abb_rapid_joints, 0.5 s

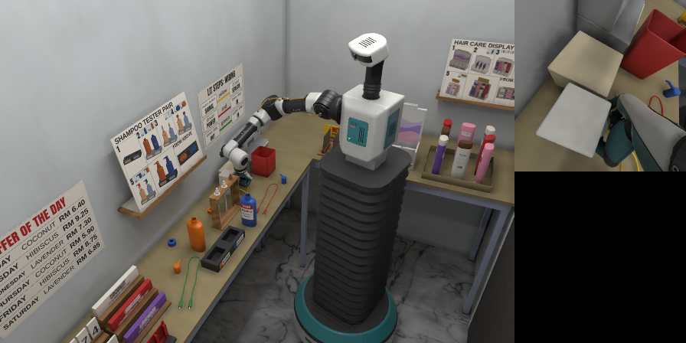R joints -24 71 86 -119 77 -7, 249 -539 24, 41 -9 -91, -90 -18 -39, 0, tips 18 35 106, 21 55 108, 6 45 63, -10 42 56, -22 42 51. Torso joints 458. Base. Camera 1381 675 1264, -60 -56 -57, -66 75 -4
MoveAbsJ [-23.9,71.2,85.9,-119.0,76.9,-6.6], vmax, fine, tool0;
g_MoveTo 0.2;
Set_thumb [18.2,34.6,105.8];
Set_index [20.6,54.7,107.8];
Set_middle [6.3,44.8,62.7];
Set_ring [-10.1,42.5,56.0];
Set_little [-21.8,41.8,51.0];
Set_torso [457.6];
Set_base [0.0,0.0,0.0];

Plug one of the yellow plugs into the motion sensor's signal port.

MoveAbsJ [-26.9,74.7,88.0,-115.9,75.1,-4.1], vmax, fine, tool0;
g_MoveTo 18.2;
Set_thumb [17.2,24.2,106.3];
Set_index [18.1,68.6,107.1];
Set_middle [6.3,43.1,70.0];
Set_ring [-10.0,39.8,60.7];
Set_little [-21.9,40.7,54.1];
Set_base [-0.1,0.2,0.0];
